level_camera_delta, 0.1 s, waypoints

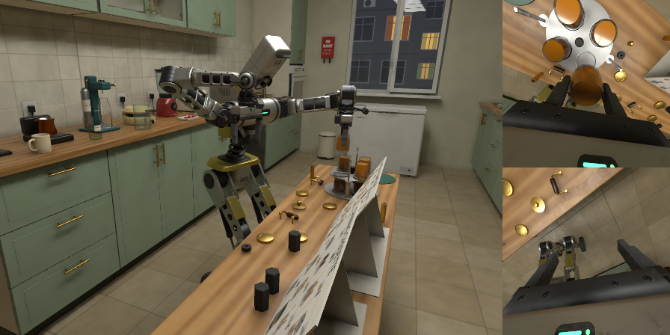R -14 256 1241, 0 100 0, -70 0 -71, 110. L 409 311 1465, 0 100 0, -17 0 -99, 57. Base. Camera 557, 0 29 96, 100 -1 0

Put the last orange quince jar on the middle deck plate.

R501500500 L501527500501500499490 B500500500
